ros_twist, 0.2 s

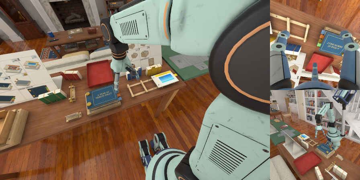R 398 201 1034, 0 0 -100, 0 100 0, 142, tips 0 -82 147, 71 41 147, -71 41 147. Base. Head -10 55. Camera 49 196 1421, 57 -10 -82, -17 -98 0

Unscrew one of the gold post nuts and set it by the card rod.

twist: {linear: {x: 0.000, y: 0.000, z: 0.000}, angular: {x: 0.00, y: 0.00, z: 0.00}}
gripper: {position: 0.142}
thumb: {thumb_x: 0.000, thumb_y: 0.000, thumb_z: 0.000}
index: {index_x: 0.000, index_y: 0.000, index_z: 0.000}
middle: {middle_x: 0.000, middle_y: 0.000, middle_z: 0.000}
cmd_vel: {linear: {x: 0.225, y: 0.110}, angular: {z: 0.47}}
head: {pan: 0.00, tilt: 0.00}
